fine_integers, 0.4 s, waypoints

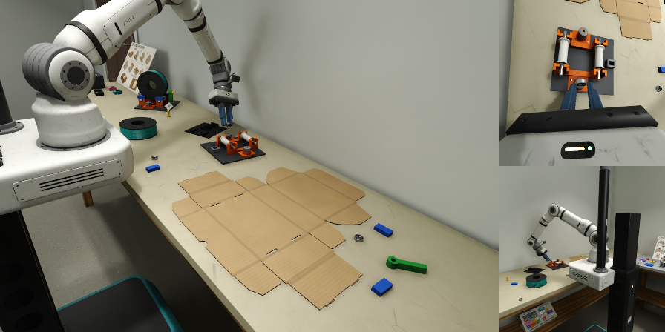R 589 94 895, -22 -54 -81, -96 -3 28, 21. Base. Camera -55 -822 1294, 57 68 -46, 78 -62 5
58939,9382,89518,18968,-16878,2785,2063,0,0,0

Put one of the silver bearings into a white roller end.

62849,8854,88305,16639,-18333,6708,0,-3,1,0
